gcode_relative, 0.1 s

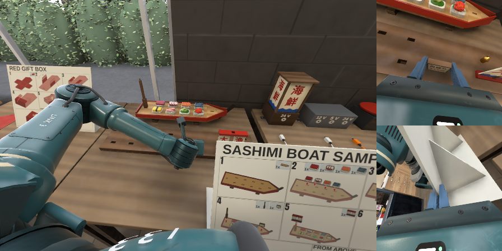R 337 -363 907, -47 77 -44, 83 21 -51, 3. L 476 158 808, 75 20 -63, 26 -97 0, 56. Base. Head 20 40. Camera 110 29 1221, 73 26 -64, 34 -94 0

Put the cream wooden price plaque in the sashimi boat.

T1 G91 G1 X0.0 Y0.0 Z0.0 A0.0 B0.0 C0.0 S0.4
T2 G91 G1 X0.0 Y0.0 Z0.0 A0.0 B0.0 C0.0 S38.0
